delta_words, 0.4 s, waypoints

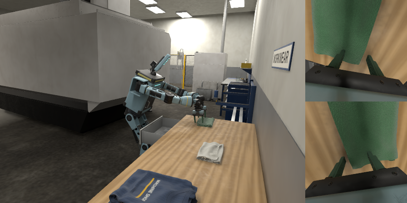R 500 618 1962, 12 99 -6, 91 -14 -39, 66. L 581 619 2166, 13 99 -5, -91 14 39, 66. Base. Camera 1449, 0 20 98, 100 -2 0

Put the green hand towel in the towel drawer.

R down 11 tipaway 0 L right 1 down 10 tipaway 0 B500500500
